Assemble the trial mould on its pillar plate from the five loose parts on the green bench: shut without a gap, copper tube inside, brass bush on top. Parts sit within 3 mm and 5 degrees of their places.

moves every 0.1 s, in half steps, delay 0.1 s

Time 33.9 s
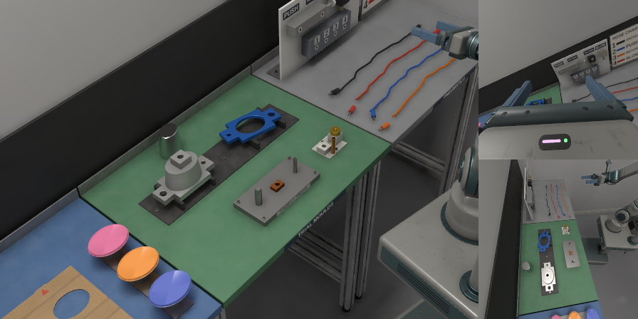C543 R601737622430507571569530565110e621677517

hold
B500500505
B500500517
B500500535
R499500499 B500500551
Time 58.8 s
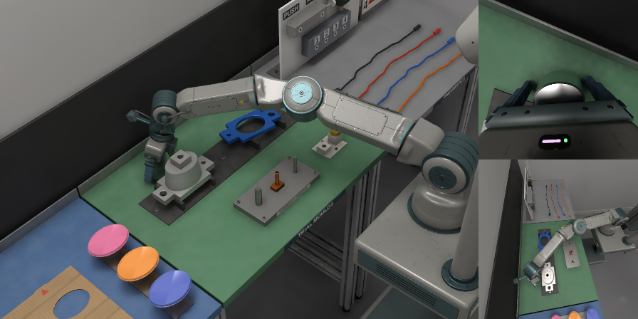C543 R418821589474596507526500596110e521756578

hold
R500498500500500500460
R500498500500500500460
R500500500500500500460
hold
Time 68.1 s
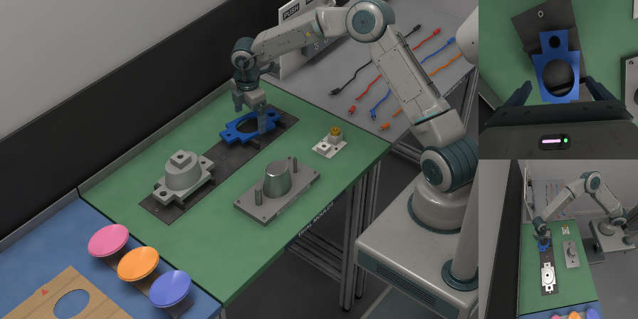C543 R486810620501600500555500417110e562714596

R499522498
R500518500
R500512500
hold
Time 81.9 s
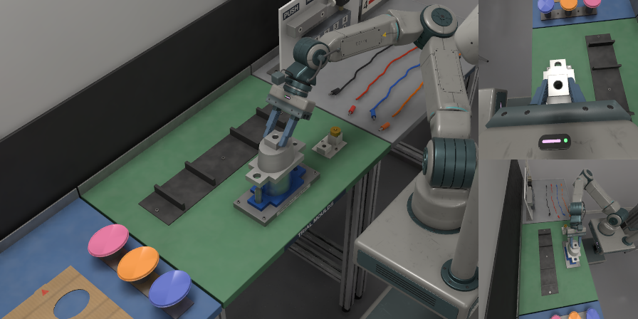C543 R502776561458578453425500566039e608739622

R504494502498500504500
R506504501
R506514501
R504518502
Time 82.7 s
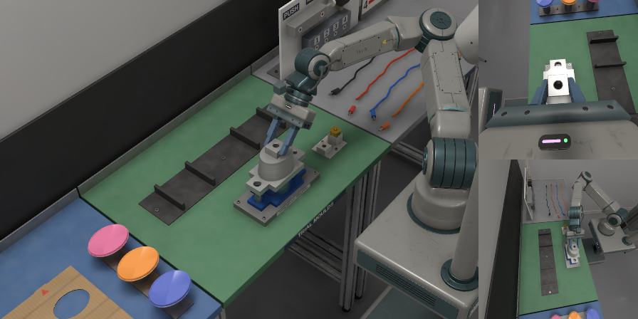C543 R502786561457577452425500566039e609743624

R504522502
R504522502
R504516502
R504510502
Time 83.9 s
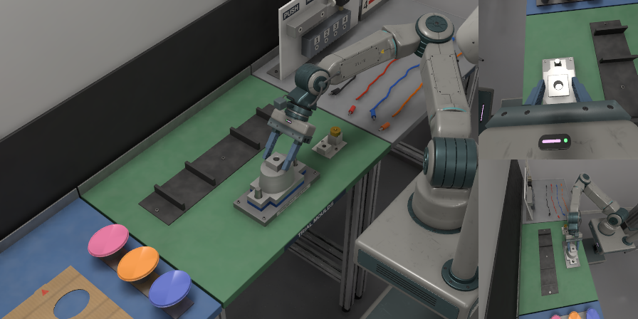C543 R502795561457577452425500567054e608747625

hold
hold
hold
hold
R500486500
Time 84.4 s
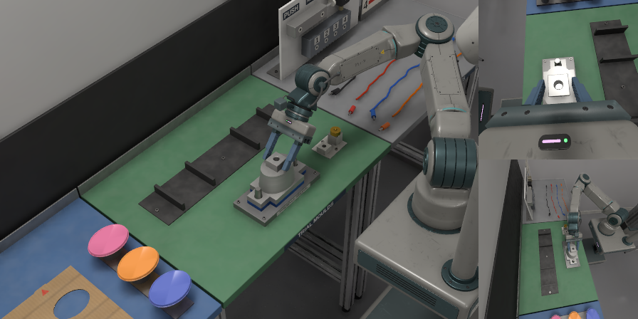C543 R502795561457577452425500566054e608747625

R502470503500502500500
R516460518500506500500
R533458538500514500497
R554472560502522499500
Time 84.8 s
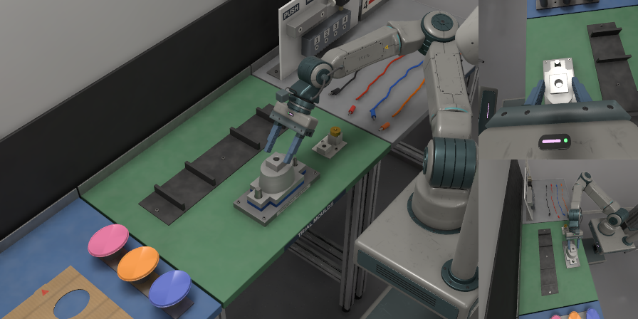C543 R506787566454577456430500572051e615744624

R568492576502530499500
R574508584502534499500
R574516584502536499500
R572524581502534499500
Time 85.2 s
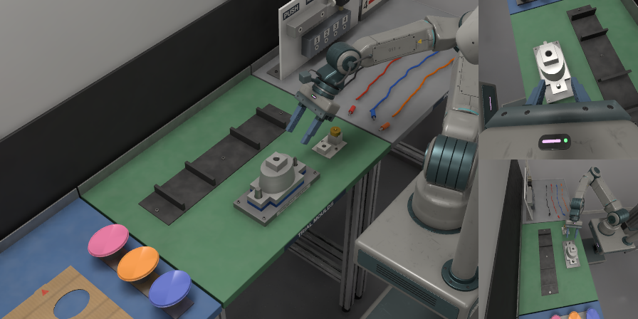C543 R522789584445578469451499587051e639742617

R570530582500534497500
R572536581500534497500
R571540580500534497500
R565546572500532497500
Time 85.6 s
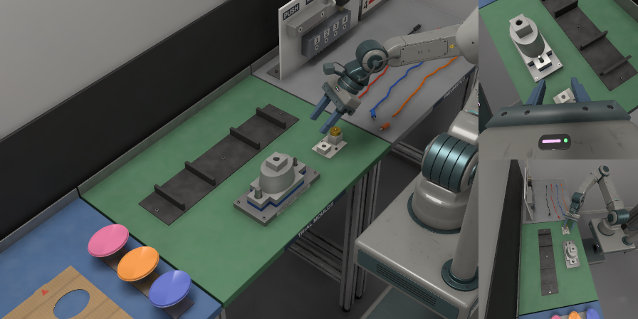C543 R535796599441578482471500596051e659744606

R554548564502530499500
R536542543502520499500
R521532522
R506518508500502497500
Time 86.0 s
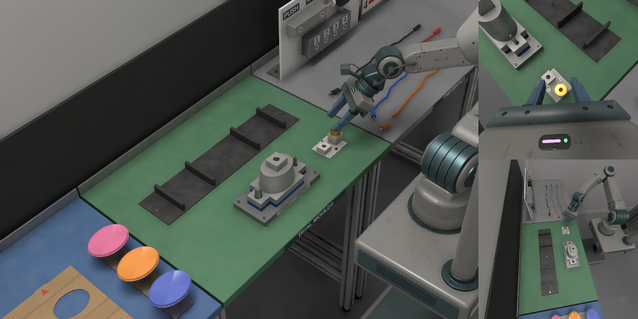C543 R544805609439579491485500599051e666746600

hold
hold
R500500500
R500502500
R500508500
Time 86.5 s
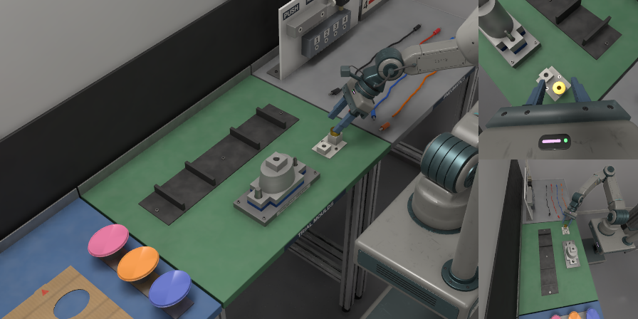C543 R544806609440579492485499599051e666746601

R500516500500502500500
R501522502
R500524500500500500500
R502520499
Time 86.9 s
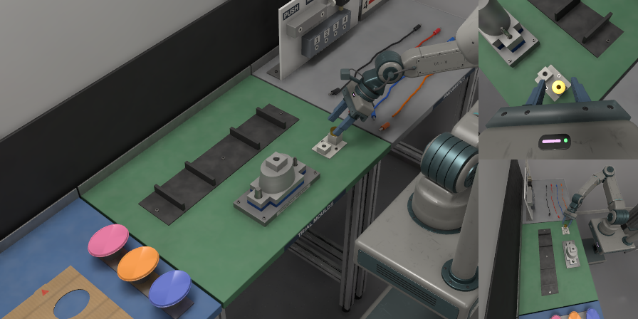C543 R544809610440579492486499599051e666747601

R500514500
hold
hold
hold
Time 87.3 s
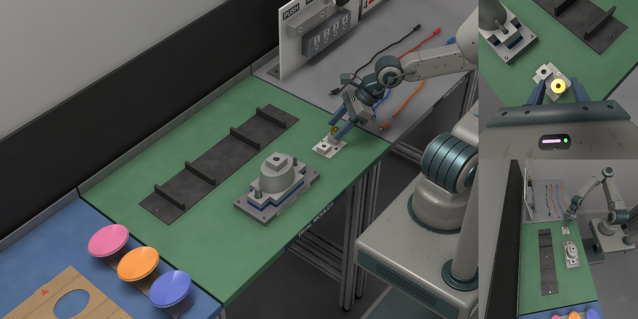C543 R544812610440579492486500599051e665747602

R500500500500500500460
R500500500500500500460
R500500500500500500467
hold
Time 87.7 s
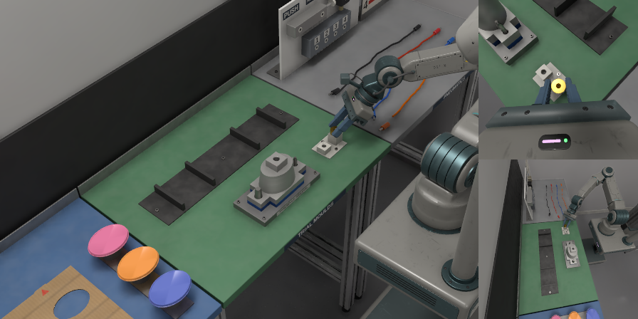C543 R544812610440579492486500599028e665747602

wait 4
R499500498
hold
hold
hold
R500488500
R499472498
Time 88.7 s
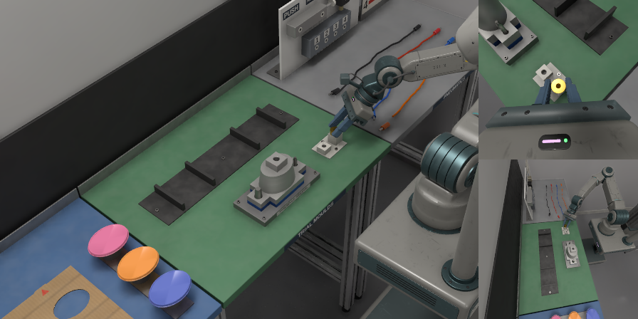C543 R544812609440580492486500599028e665747602

R499446498e506486491
R499424498
R491410491500498500500
R482406479500494500500
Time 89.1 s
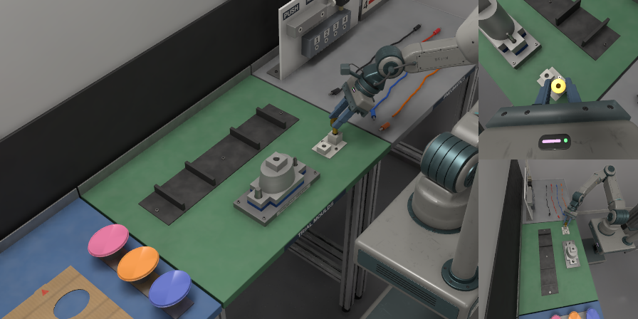C543 R544799609440580492486499599028e666742599

R467412465500492500500
R456422453498494501500
R446436443498494501500
R440448435500492500500
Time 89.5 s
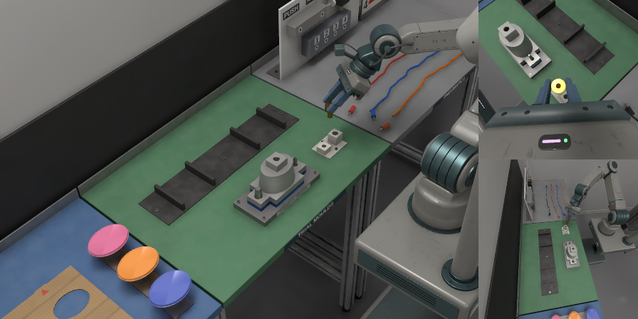C543 R535780599441580489481500598028e658732601

R435460428500492500500
R433470425498492501500
R432482424500492503500
R432490424500494503500
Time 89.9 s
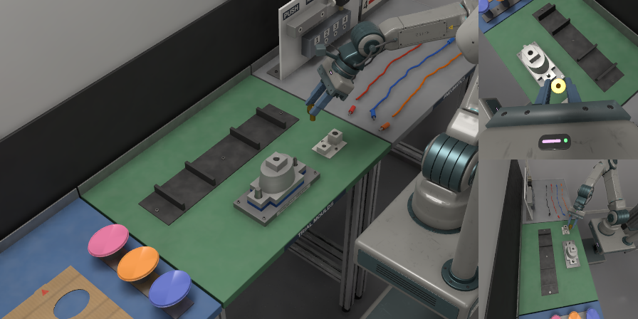C543 R520773583441580485475500597028e643721604

R432500424500494500500
R433508425500492500500
R438516432500494500500
R447524442500494500500
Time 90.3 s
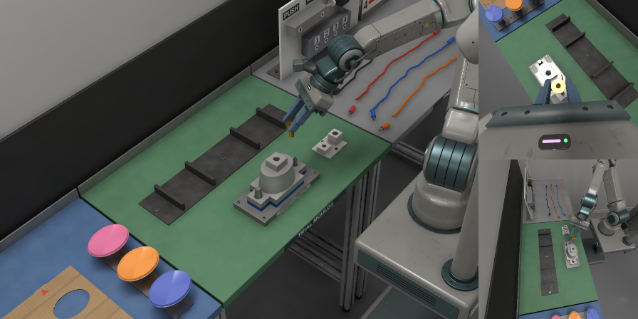C543 R508774569442580483471500596028e623710603

R467526462
R484524482
R498514497
hold
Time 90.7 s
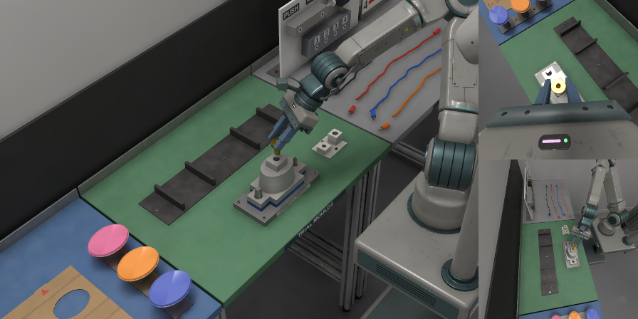C543 R502780562442580482469499595028e615706601

hold
R500498500
R499500498
R496504498
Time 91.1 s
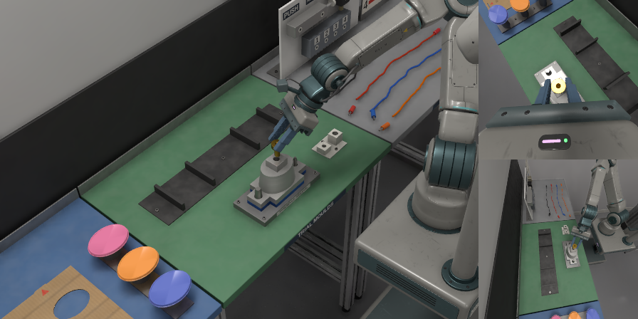C543 R502780562442580482469499595028e615706601

R496510498500500503500
R497516500
R500520500
R502522499
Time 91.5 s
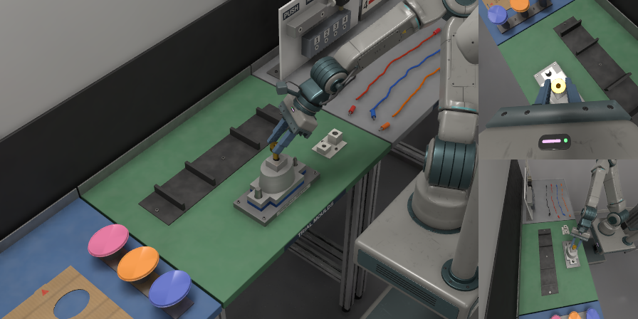C543 R501783561441579482469499595029e613705600

R502524499
R500524500
R500520500
R500518500
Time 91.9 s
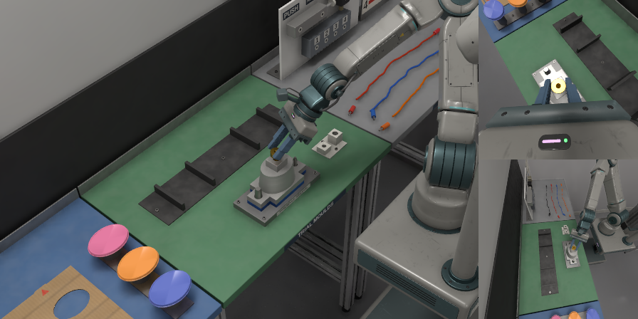C543 R501788562441579482469499595028e611704599

R500514500
hold
hold
R500502500502500499515
